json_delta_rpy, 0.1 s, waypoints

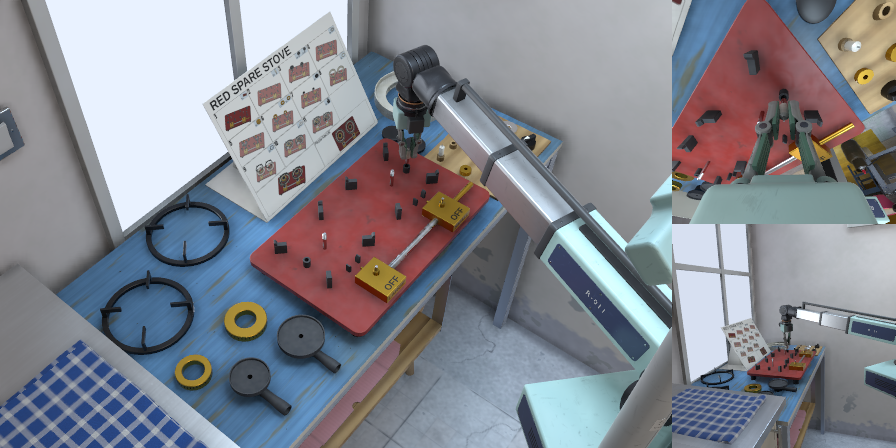R 737 300 110, 0 0 -100, 0 -100 0, 11. Base. Camera -433 630 1241, 65 -9 -75, -14 -99 0

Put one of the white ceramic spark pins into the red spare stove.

{"arm": {"position": {"x": -0.2, "y": -0.2, "z": -8.9}, "rotation": {"roll": 0.0, "pitch": 0.1, "yaw": 0.0}, "grip": 0.00}, "base": {"forward": 0.5, "left": -0.1, "turn_left": 0.0}}
